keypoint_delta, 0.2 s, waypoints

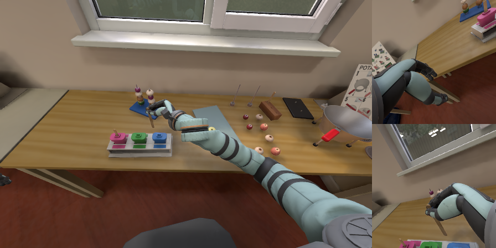R -119 336 342, -92 36 14, 14 -4 99, 0, tips 13 32 104, 18 42 105, 3 43 105. L -495 418 90, 13 99 5, 31 1 -95, 45, tips 13 -10 104, 18 -68 105, 4 -68 105. Base. Head -12 40. Camera 551, 3 76 64, 100 -4 0

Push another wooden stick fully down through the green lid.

R462506496499500482496500482t501510496i499493497m500497498 L500500500t500500500i500500500m500501500 B500500500
